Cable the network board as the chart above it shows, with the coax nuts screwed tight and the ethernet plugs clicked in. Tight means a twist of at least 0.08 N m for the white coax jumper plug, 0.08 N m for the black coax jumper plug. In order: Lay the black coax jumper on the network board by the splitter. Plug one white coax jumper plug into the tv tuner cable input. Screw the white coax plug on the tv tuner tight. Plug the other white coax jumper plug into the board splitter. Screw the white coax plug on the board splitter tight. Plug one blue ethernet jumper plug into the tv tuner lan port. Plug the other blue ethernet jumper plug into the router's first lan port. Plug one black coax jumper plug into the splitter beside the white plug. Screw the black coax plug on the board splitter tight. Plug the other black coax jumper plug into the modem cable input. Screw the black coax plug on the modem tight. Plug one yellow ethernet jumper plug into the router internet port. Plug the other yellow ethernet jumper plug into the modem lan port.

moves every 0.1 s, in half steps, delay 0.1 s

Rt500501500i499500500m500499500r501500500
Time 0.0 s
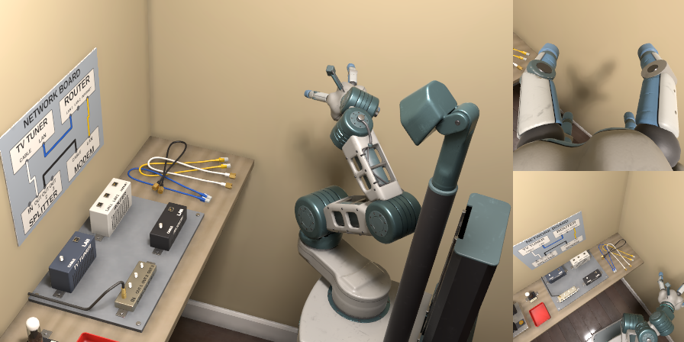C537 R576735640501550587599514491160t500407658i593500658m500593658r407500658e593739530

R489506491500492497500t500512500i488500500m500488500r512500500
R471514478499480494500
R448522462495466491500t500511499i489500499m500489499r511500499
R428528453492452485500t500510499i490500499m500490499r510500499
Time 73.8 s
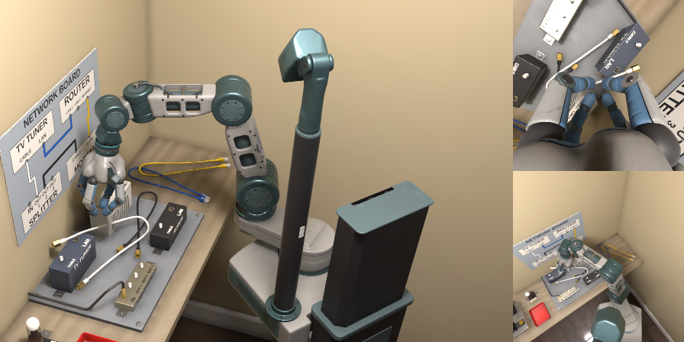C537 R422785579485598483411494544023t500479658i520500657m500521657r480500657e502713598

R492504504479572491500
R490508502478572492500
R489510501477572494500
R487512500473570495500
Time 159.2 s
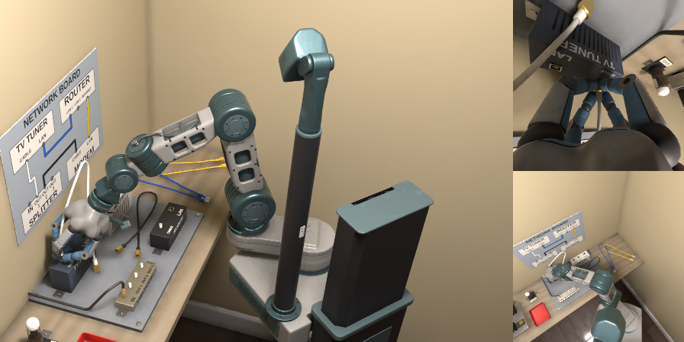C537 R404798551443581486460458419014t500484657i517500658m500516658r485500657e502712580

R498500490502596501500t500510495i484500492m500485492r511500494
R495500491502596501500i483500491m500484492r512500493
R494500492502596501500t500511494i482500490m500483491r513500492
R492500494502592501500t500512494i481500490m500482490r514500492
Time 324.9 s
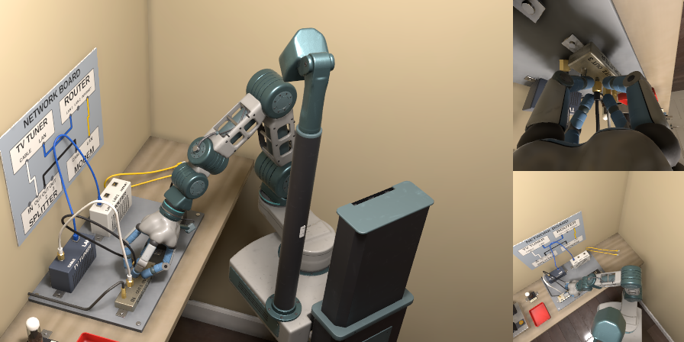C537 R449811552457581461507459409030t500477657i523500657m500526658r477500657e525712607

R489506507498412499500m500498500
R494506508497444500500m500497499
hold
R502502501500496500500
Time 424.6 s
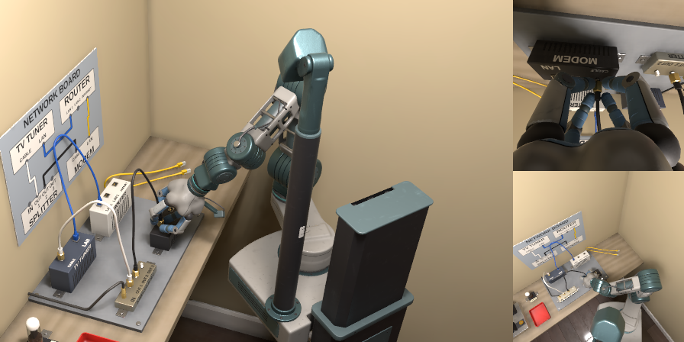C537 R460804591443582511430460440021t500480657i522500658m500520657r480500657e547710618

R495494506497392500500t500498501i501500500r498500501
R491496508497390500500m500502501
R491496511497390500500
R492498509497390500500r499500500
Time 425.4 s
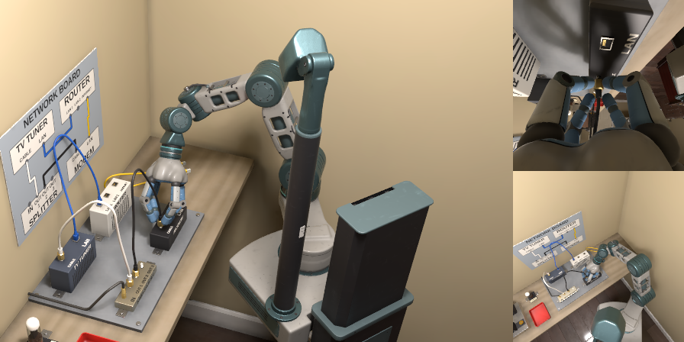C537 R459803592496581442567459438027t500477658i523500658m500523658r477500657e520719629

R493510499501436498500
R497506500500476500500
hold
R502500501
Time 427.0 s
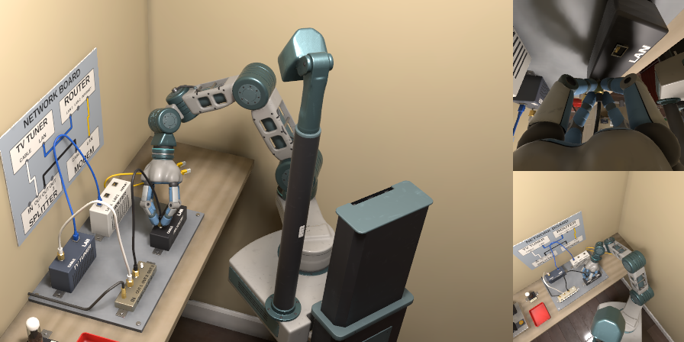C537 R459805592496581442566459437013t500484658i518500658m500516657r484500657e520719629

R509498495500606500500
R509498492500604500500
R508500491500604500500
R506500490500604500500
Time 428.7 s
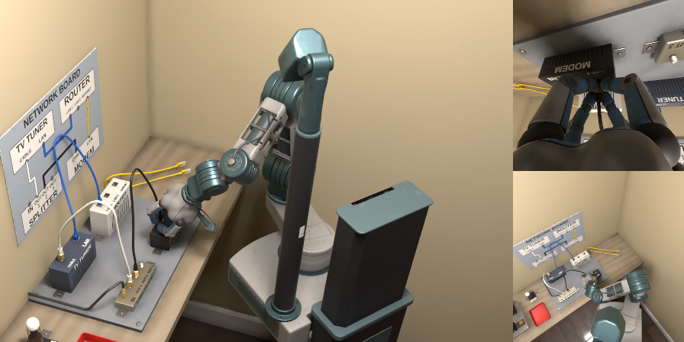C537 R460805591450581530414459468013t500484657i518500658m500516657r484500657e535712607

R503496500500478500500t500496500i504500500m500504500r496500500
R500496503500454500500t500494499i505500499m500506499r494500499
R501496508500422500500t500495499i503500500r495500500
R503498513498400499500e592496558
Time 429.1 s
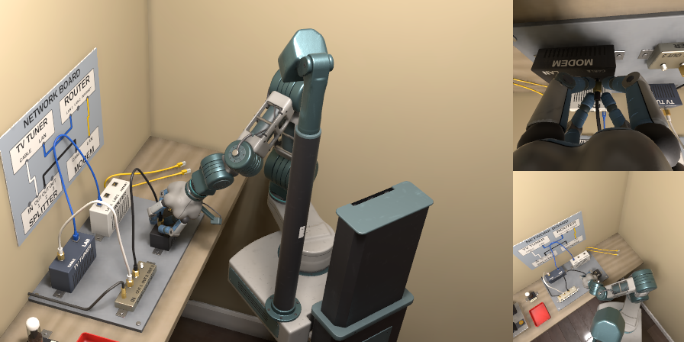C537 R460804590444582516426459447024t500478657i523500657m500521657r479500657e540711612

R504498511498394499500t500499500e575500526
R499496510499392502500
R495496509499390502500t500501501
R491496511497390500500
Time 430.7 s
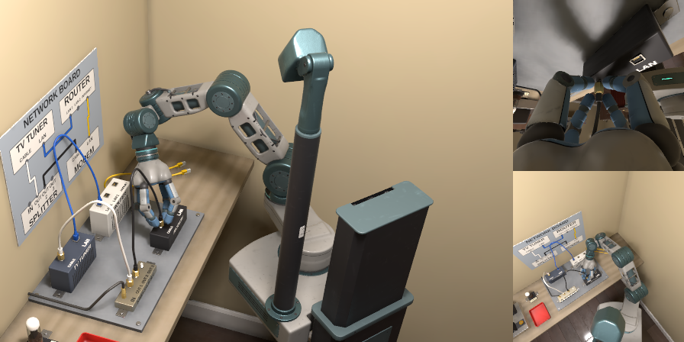C537 R459805592524581447588459476027t500477657i523500658m500523657r477500657e499727629

R500500500500504500500m500490500r510500500
R500498500500506500500t500505500i495500500m500494500r504500500
R501498498500510500500t500505500i496500500m500496500r505500500
R503500500500522500500t500500499i496500500m500502500r499500500
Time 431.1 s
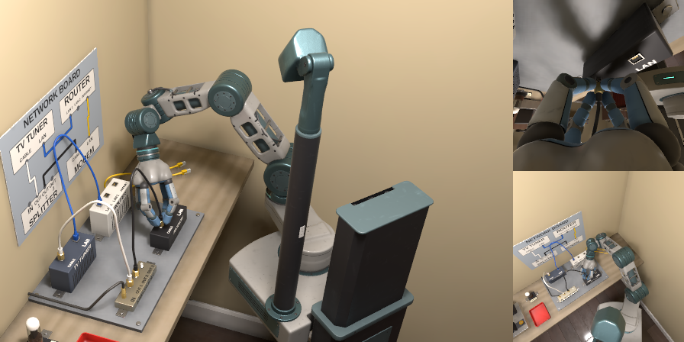C537 R459805592523581447587459474017t500481658i518500657m500518658r483500657e500727629

R504500501500536500500t500506497i492500496m500491496r508500496
R508500499499564502500t500511494i484500491m500481490r517500491
R510500498499590502500
R510498498502604501500t500512494i482500489m500480489r517500491
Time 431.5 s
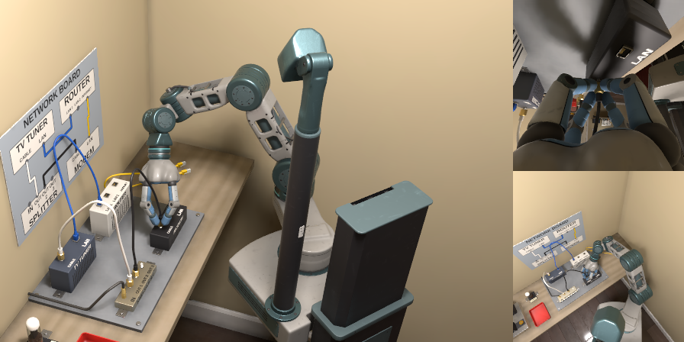C537 R459805592501581441572458444014t500483657i517500657m500516657r485500656e512722630

R511498496500606500500t500513493i480500488m500479488r519500489
R509498495500606500500t500515492i478500487m500477486r521500488
R509500492500604500500
R508500491501604498500
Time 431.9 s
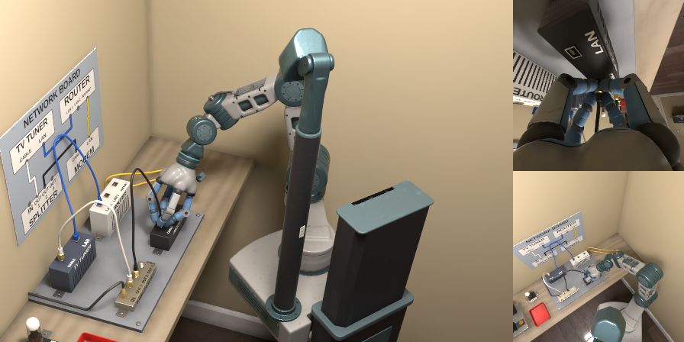C537 R460805592464581454520459411014t500484657i516500657m500516657r486500656e540712623

R506502490501604498500
R505502488500606500500e498500490
R502500488500606500500
R500500487500606500500
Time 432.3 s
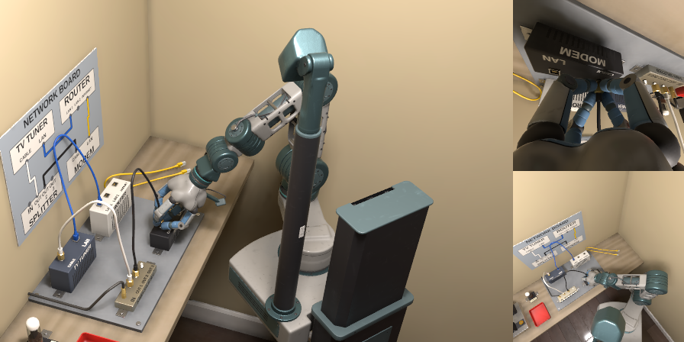C537 R460805591442581499445459427013t500484657i516500657m500516657r486500656e551710620

R497500487499598502500e409508424
R499498492499564502500e434506448
hold
hold
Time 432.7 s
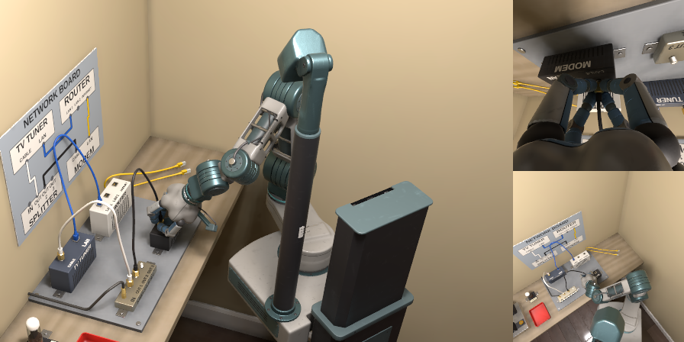C537 R460805591450581530414459468013t500484657i516500657m500516657r486500656e536712607

Rt500512494i481500489m501480489r517500490
Rt500509495i484500491m500484491r514500492
R500498497500498500500t500503499i495500498m500494498r505500498
R501498498500492500500t500499500i501500500m500501500r499500500
R501496498500482500500t500497500i503500500m500503500r497500500
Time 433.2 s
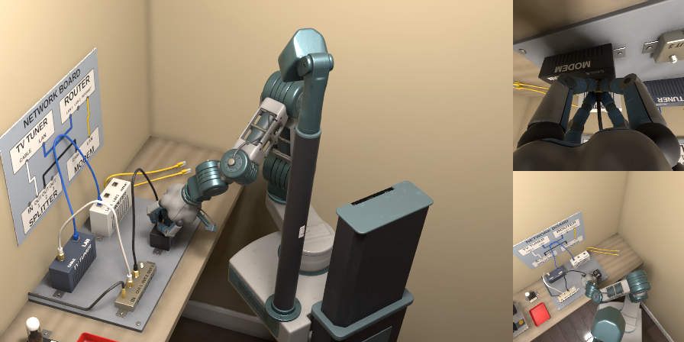C537 R460805591450581530414459469014t500483657i517500657m500516657r485500656e535712607

R502496501500470500500t500496499i504500499m500504499r496500499
R502496507500440500500i503500500
R502498510498408499500t500499500e588494566
R504498511498394499500i501500500m500502500r497500500e590498541
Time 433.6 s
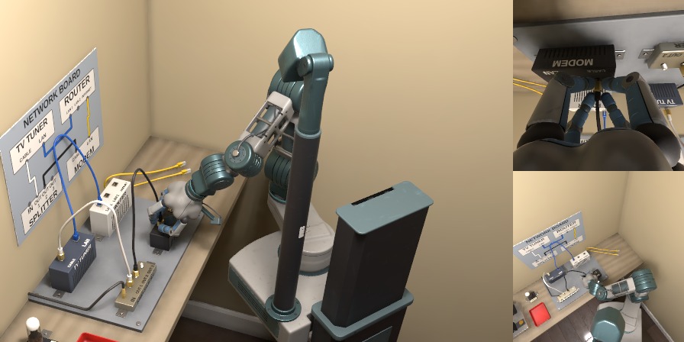C537 R460804591444581516425459447022t500479656i520500656m500520657r481500656e542711614

R502496510498392499500t500499501i502500501m500502501r497500501e550502515
R495496509497392500500r497500501
R491496511497390500500
R491496511497390500500m500501500
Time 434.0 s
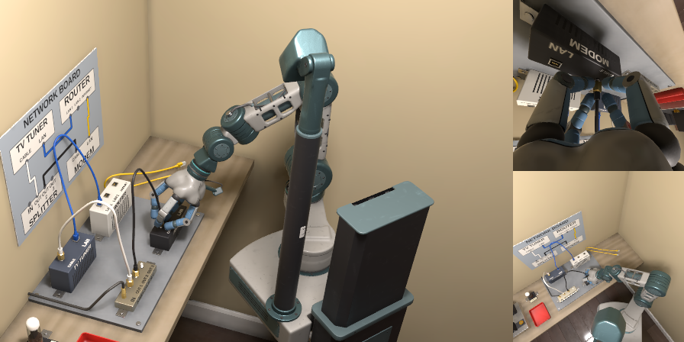C537 R460804591450582473483460410025t500478657i522500657m500522657r479500657e551711620

R491498508497390500500t500499500
R491502505497390500500
R491504505497390500500
R490508502498392499500
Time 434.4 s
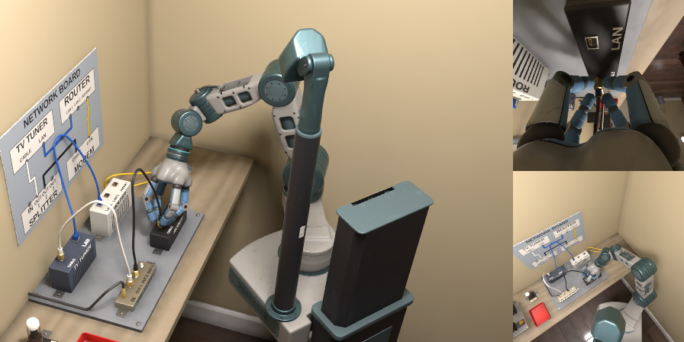C537 R459803592485581444553459426027t500477657i522500658m500523657r478500657e528716627

R492512501501398498500
R494510501501434498500
hold
hold
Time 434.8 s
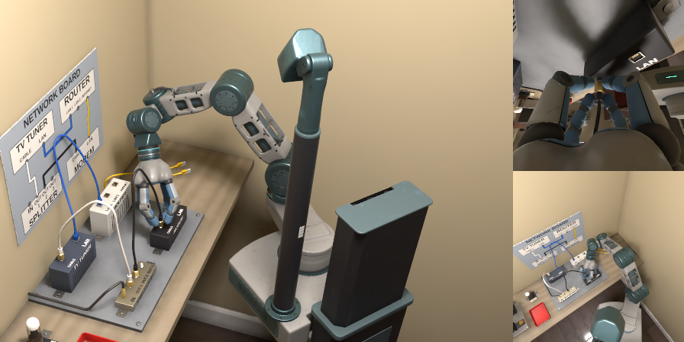C537 R458805592523581447588459475027t500477657i522500658m500523657r478500657e501727629

hold
hold
hold
Rt500510500i495500500m500496500r509500500
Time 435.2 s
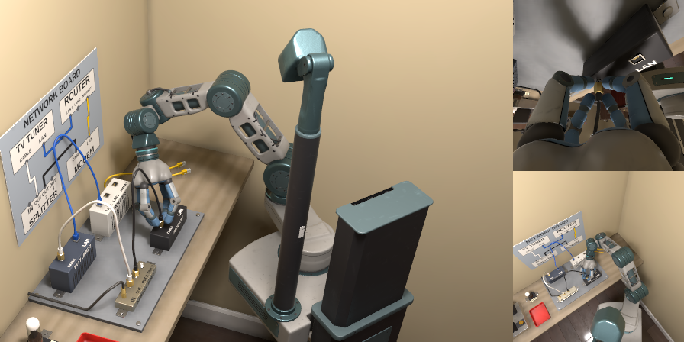C537 R459805592524581447588459476027t500477657i522500658m500523657r478500657e500727629

R500500500500504500500
R500500500500506500500t500505500i495500500m500496500r504500500
R503500500500510500500t500499500m500495500
R504500498500520500500i500500499
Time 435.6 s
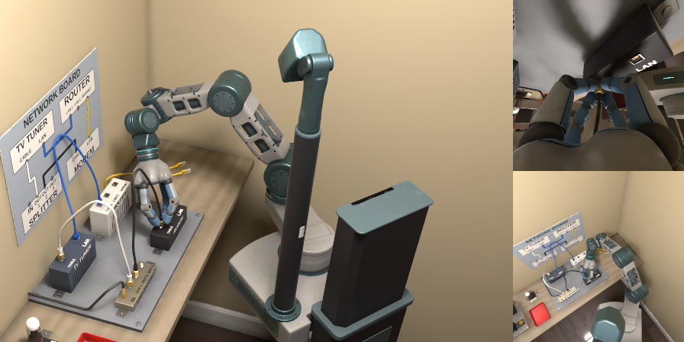C537 R459805592523581446587459474017t500484658i519500658m500519657r483500658e500727629

R506500499500536500500i500500499m500495500
R507498501500566500500t500505498i493500497m500496498r506500498
R510498501500592500500t500511494i484500492m500489493r514500493
R511498499500602503500t500516492i477500488m500481488r521500488
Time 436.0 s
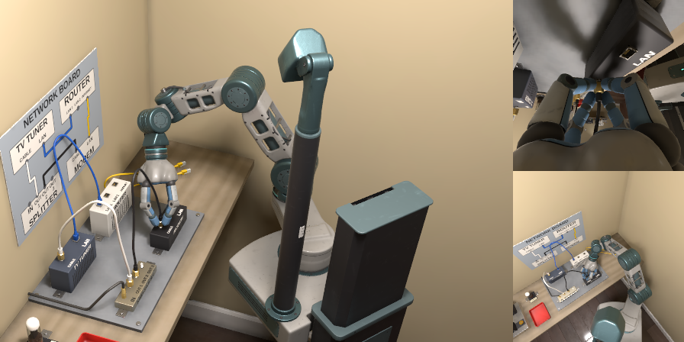C537 R459805592507581442576458450015t500482658i519500657m500516658r484500657e512723630

R510498498502604501500t500517491i476500487m500479487r522500487
R509498495500606500500
R509498492500606500500
R509500492501604498500r520500488
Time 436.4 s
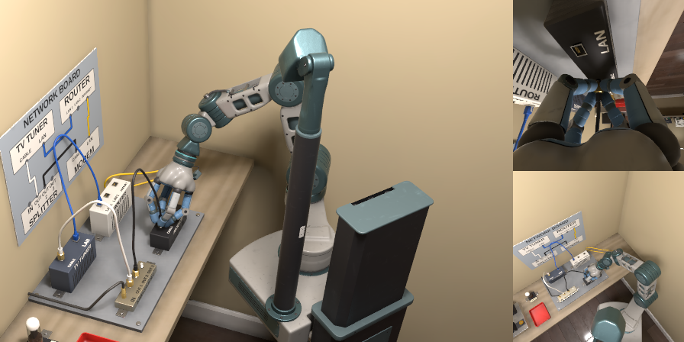C537 R459805592469581451529459414012t500484657i517500657m500515656r486500656e540713623

R508500491501604498500
R506500490500604500500
R503500490500604500500e450502469
R500498487500606500500e422506435
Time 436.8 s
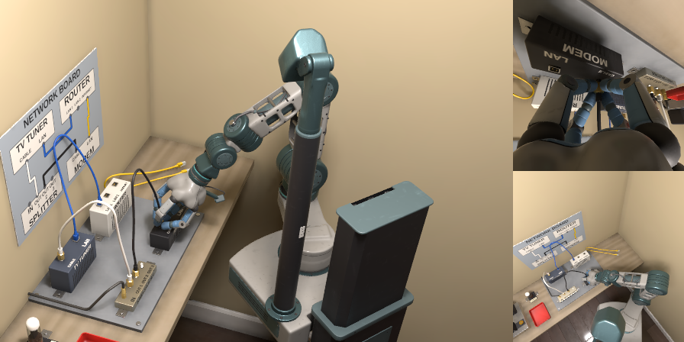C537 R460805592442581493452460422012t500484657i517500657m500515656r486500656e551711620

R499498489499600502500e408510420
R499498492499564502500e435506446
hold
hold
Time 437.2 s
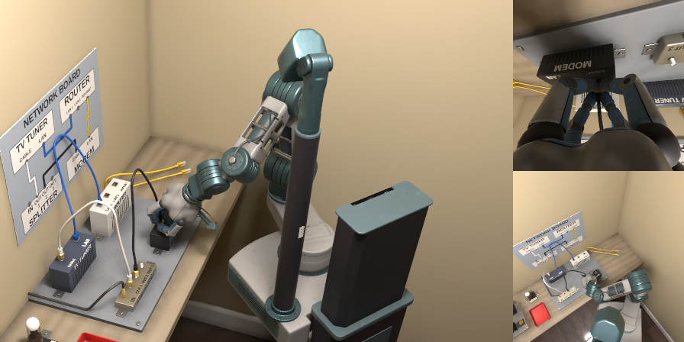C537 R460805591450581529415459467012t500484657i517500657m500515656r486500656e536712607

R503498497500500500500t500513493i480499489m500483490r517499490
Rt500515492i478499487m500481489r519499488
Rt500510496i486499493m500488494r512499494
R503498497500496500500t500503499i495500498m500496498r504500498
R503498497500492500500t500499500i501500500m500501500r499500500
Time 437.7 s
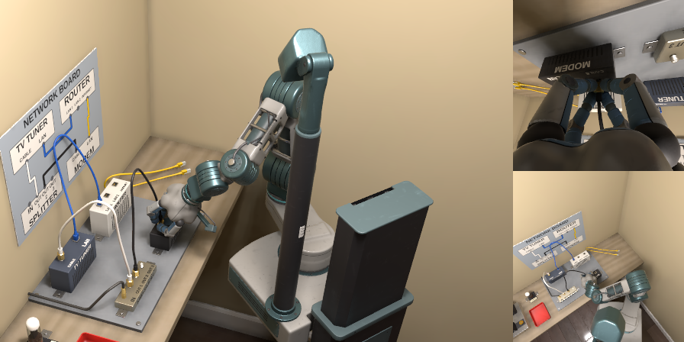C537 R460805591450581530414459469012t500484657i517500657m500515656r486500656e535712607

R501496498500482500500t500497500i503500500m500503500r497500500
R502496501500470500500t500496499i505500499m500505499r496500499
R503496505500440500500t500497499m500504499
R504498508500410497500m500502500e586496566
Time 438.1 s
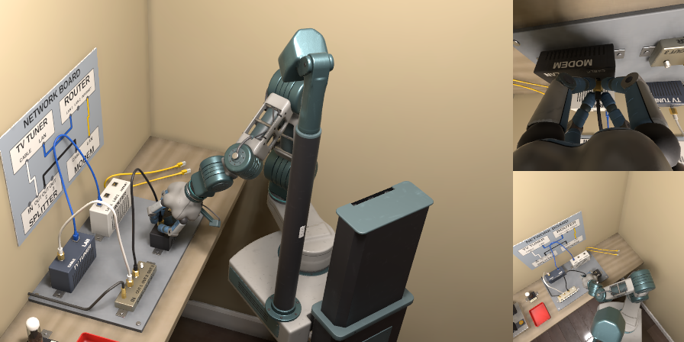C537 R460804591445581520422459453020t500480657i521500657m500519656r482500656e538711611

R503498513500396497500t500498500i501500500m500502501r497500501e588498545
R499496510498394499500m500502501r497500501
R495496509497394500500i500500501m500502501r497500501
R492496509496394502500
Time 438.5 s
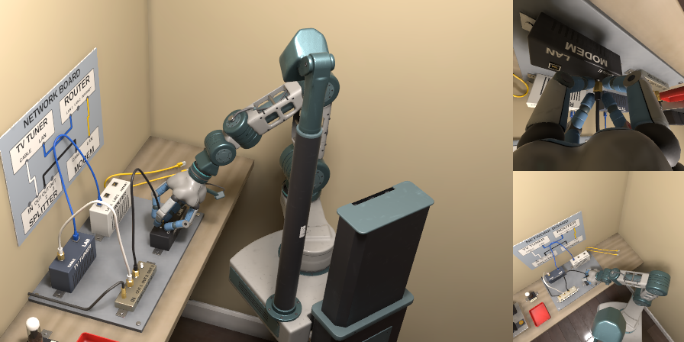C537 R460804591447582479473460412025t500478657i523500657m500521657r479500657e553710620

R491496511496392502500
R491498508497392500500
R489500507498392499500
R491502505500394500500
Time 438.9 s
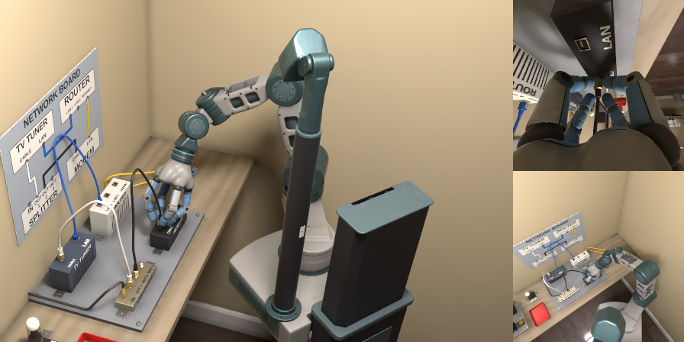C537 R460803592478581447543459419026t500478657i523500658m500522657r478500657e536713624

R490508502500394500500
R492512501498400499500
R494510501498436499500
R499506502501474498500
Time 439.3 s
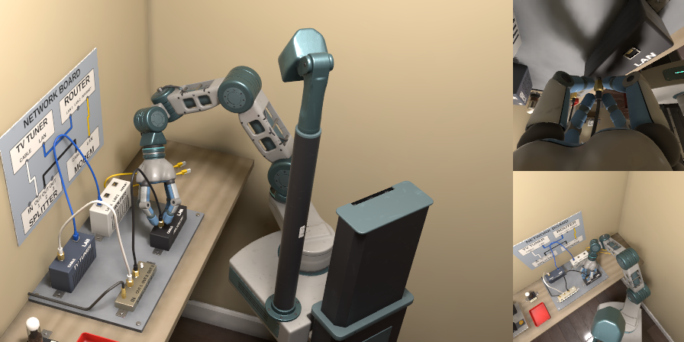C537 R459804592518581445585459468026t500478657i523500658m500522657r478500657e506724630

hold
R500500500500500500500
hold
hold
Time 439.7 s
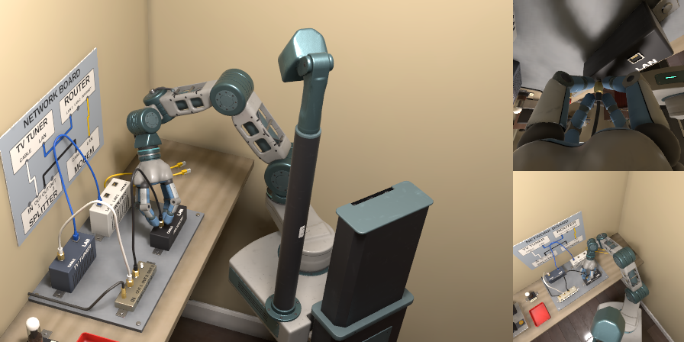C537 R459805592521581446587459472026t500478657i523500658m500522657r478500657e502726629

R500500500500502500500t500505501i494500500m500496501r504500501
R500500500500504500500t500509501
R502500501500506500500t500504500i494500500m500495500r504500500
R502500501500510500500i500500499m500494500r506500500
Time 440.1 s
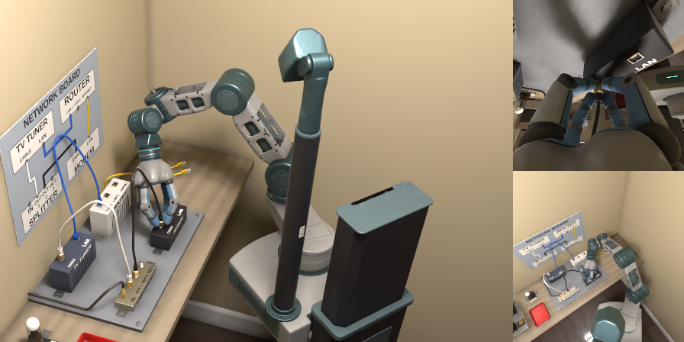C537 R459805592520581446587459471019t500482658i520500658m500520658r480500658e502726629

R501500498498522499500t500507497i491500496m500492497r507500497
R504500498500536500500t500516492i478500488m500481489r520500489
R508498499500566500500t500519490i472500484m500476484r523500485
R510498498500594500500t500516491i474500485m500478486r521500487
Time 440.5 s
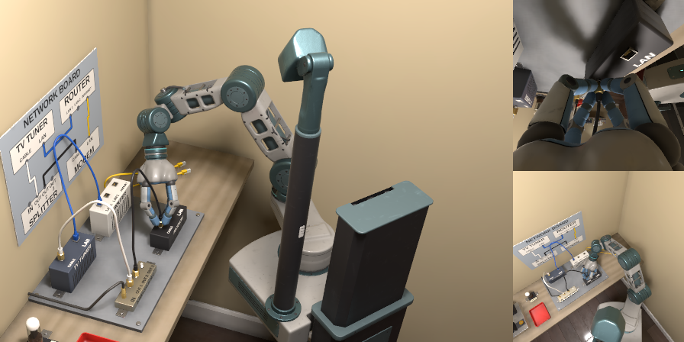C537 R459805592512581443581458458012t500484657i518500658m500516657r484500657e508723630

R511498496500606500500t500517490i472500483m500476484r523500485
R509498495502608501500t500519489i470500481m500474483r525500484
R511498493500608500500t500521487i467500478m500471480r528500481
R509500492500608500500t500522487m500470479r529500480
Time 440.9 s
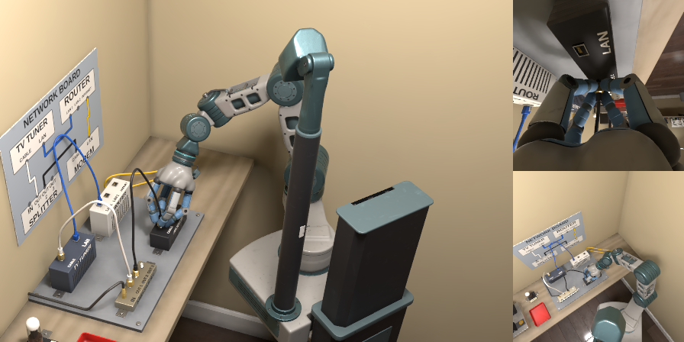C537 R460805592465582454522459411011t500485657i517500657m500515657r485500656e536713624

R506500490501608498500
R506500490501608498500i467500478e529498493
R503500490498608499500
R502498488497602503500
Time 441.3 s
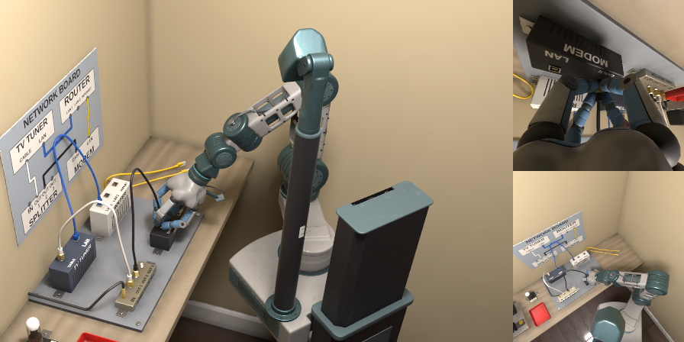C537 R460805592443582493453460421010t500485657i516500657m500515656r486500656e552710620

R499498492499566502500
R499498494499528502500t500522487i470500480m501471480r527500481
hold
Rt500521488i472499482m501472481r528499481
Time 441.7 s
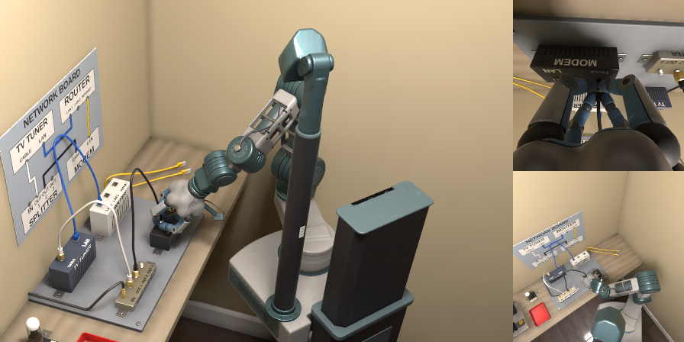C537 R460805591444581515427459445011t500485657i514500656m500514656r486500656e544711614

Rt500516491i479499487m501478486r521499486
R498500499t500506497i493500496m500492496r508500496
Rt500499500i501500500m500501500r499500500
Rt500497500i503500500m500503500r497500500
Rt500495500i505500500m500505500r495500500
Rt500494500i507500500m500507500r494500500
